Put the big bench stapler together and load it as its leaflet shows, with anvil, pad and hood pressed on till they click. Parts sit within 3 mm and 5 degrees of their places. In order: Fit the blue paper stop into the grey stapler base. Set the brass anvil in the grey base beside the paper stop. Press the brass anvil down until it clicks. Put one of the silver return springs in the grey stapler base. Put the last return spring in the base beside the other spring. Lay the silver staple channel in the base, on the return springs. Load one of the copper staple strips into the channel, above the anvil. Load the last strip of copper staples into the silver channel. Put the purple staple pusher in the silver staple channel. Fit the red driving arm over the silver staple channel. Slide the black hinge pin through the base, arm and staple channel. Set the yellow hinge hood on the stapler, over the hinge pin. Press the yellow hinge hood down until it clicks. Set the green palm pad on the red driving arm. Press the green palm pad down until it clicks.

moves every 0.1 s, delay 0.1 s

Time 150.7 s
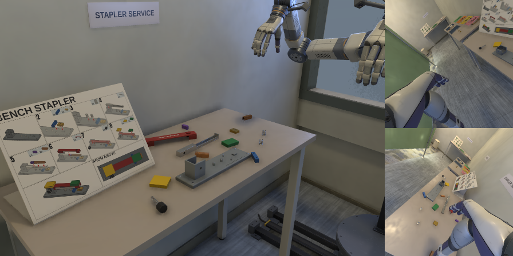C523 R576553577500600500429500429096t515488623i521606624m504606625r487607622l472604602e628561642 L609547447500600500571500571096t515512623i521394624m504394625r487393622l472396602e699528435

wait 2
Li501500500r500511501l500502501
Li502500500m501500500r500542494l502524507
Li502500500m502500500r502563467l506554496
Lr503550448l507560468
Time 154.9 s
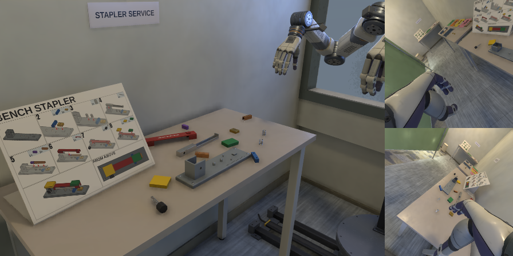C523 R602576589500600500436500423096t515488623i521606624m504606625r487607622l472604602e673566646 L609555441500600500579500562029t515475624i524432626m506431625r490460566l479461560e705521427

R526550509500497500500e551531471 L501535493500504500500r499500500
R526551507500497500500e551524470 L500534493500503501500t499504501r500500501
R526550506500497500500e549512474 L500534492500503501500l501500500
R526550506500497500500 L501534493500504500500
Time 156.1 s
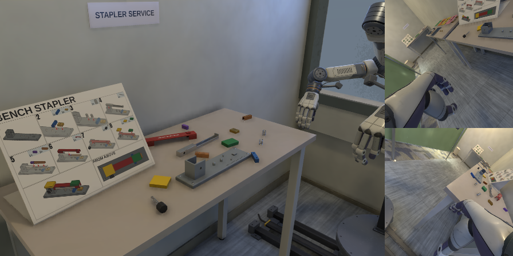C523 R634639595500600500447500415096t515488623i521606624m504606625r487607622l472604602e723575622 L609598432500600500588500548028t515475624i524432626m506432625r490460566l479461559e712543425

R521540503500498500500e502492506 L500527495500503500500
R517533502500498500500 L500523496500503501500
R513525501500498500500 L500517497
R509517501 L501512497500501500500
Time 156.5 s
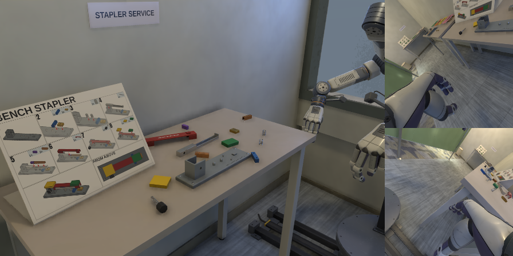C523 R642655596500600500449500414096t515488623i521606624m504606625r487607622l472604602e725571624 L609608430500600500590500545028t515475624i524432626m506432625r490460566l479461559e713549427

R505510500 L500506499
R502505500 L500503500
R501502500
hold
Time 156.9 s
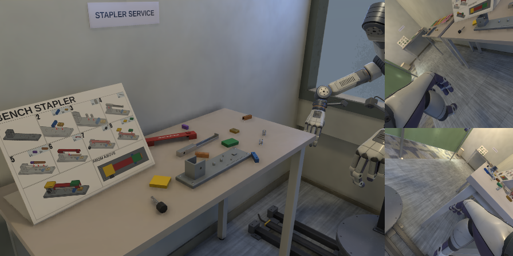C523 R644658596500600500450500413096t515488623i521606624m504606625r487607622l472604602e725572623 L609611429500600500590500544028t515475624i524432626m506432625r490460566l479461559e713550427

R500500500
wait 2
B500498496
B500491484
B500481467
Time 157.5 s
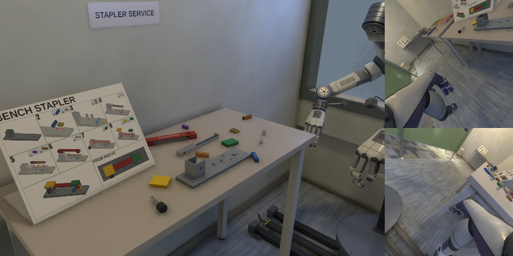C523 R645658596500600500450500414096t515488623i521606624m504606625r487607622l472604602e725572623 L609611430500600500590500544028t515475624i524432626m506432625r490460566l479461559e713550428

B501471451
B502465440
B503461434
L500500500 B505461433
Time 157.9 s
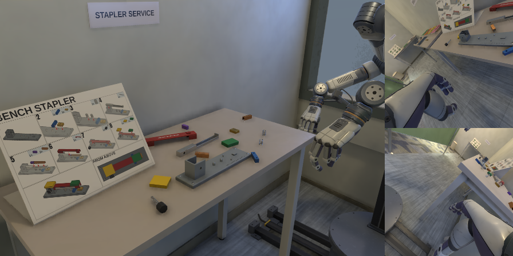C523 R644658615500600500439500421096t515488623i521606624m504606625r487607622l472604602e728572631 L587611455500600501595500531028t515475624i524432626m506432625r490460566l479461559e689550439

B507465437
B507471447
B506479462
B504488478
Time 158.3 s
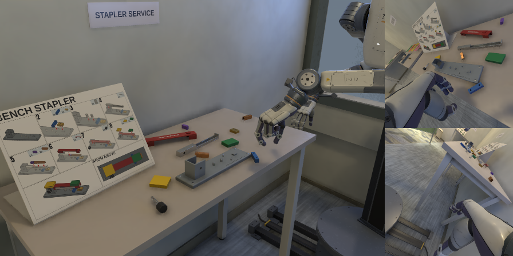C523 R645659640500600499425500434096t515488623i521606624m504606625r487607622l472604602e731572639 L559611493501600500599499513028t515475624i524432626m506432625r490460566l479461559e657550458

hold
hold
hold
hold
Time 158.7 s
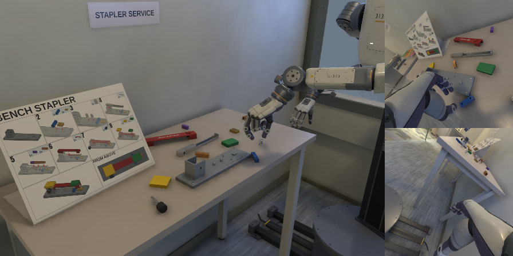C523 R646658644500600500422500437096t515488623i521606624m504606625r487607622l472604602e731572641 L554611501500600500600500509028t515475624i524432626m506432625r490460566l479461559e650550462

hold
L500500501
L501500498
L502500496 B500500499
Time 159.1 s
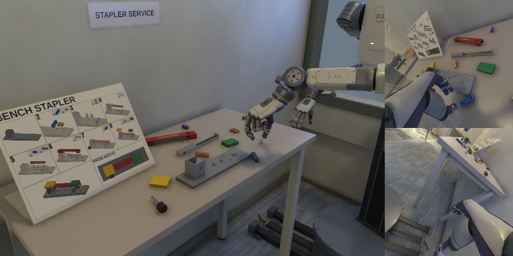C523 R646659644500600500422500437096t515488623i521606624m504606625r487607622l472604602e731572641 L554611501500600500600500509028t515475624i524432626m506432625r490460566l479461559e651550462

L502500495500499500500 B500499497
L503500495 B501498496
L504500494500499500500 B501497495
L505501491500499500500 B501497494
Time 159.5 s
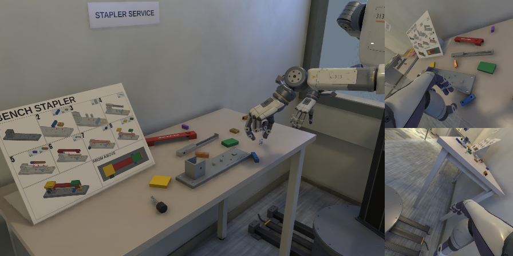C523 R647658645500600500422500437096t515488623i521606624m504606625r487607622l472604602e731572641 L555611501500600500600500509028t515475624i524432626m506432625r490460566l479461559e651550462

L507500489500498500500 B502497493
L508500487 B502496492
L508500486500498500500 B501495491
L509500485500498500500 B502495490
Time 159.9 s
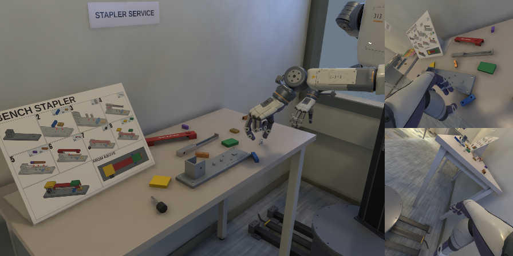C523 R647658647500600500421500439096t515488623i521606624m504606625r487607622l472604602e732572641 L555611500500600500600500509028t515475624i524432626m506432625r490460566l479461559e650551460

L511500484500498500500 B503495489
L511501481500497500500 B502494488
L512500480500497500500 B503493487
L514499479500497500500e513496484 B504493486
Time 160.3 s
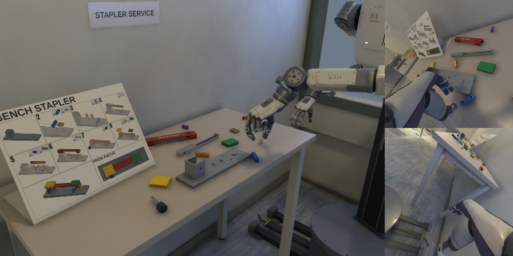C523 R648658651500600500419500442096t515488623i521606624m504606625r487607622l472604602e732572642 L555611500500600500600500509028t515475624i524432626m506432625r490460566l479461559e649551459

L514500478500497500500 B503492485
L514500477500497500500 B503492484
L517500476500497500500 B504492483
L517500474500496499500 B505491483
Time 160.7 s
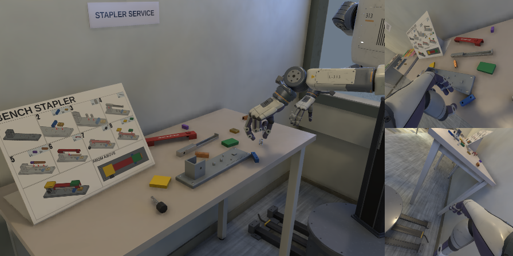C523 R649658656500600500416500445096t515488623i521606624m504606625r487607622l472604602e733572644 L555611501500600500600500509028t515475624i524432626m506432625r490460566l479461559e648550457

L518501472500496499500 B505491482
L518500472500496500500 B505491481
L520500472500496500500e522493480 B505490480
L521499470500496500500 B506490479
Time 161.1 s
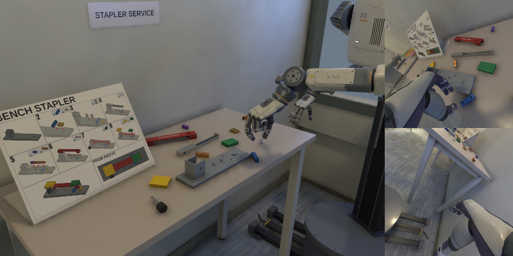C523 R650658662500600500413500450096t515488623i521606624m504606625r487607622l472604602e734572645 L554611501500600500600500509028t515475624i524432626m506432625r490460566l479461559e647550455

L522500469500495500500 B507490479
L522501468500495500500 B506489479
L523501468500495499500 B506489478
L525499468500496500500 B508489477
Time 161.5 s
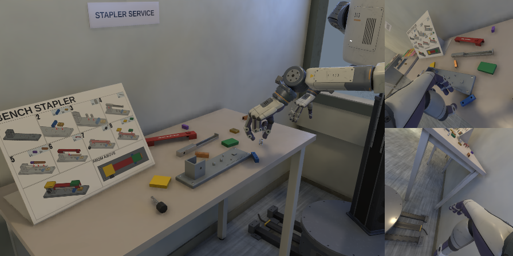C523 R652658669500600500410500456096t515488623i521606624m504606625r487607622l472604602e734572646 L554611500500600500600500510028t515475624i524432626m506432625r490460566l479461559e645547454

L525500467500495500500 B508489477
L524501466500495500500 B508489477
L525501466500495499500 B508489476
L527499466500495500500 B508489475
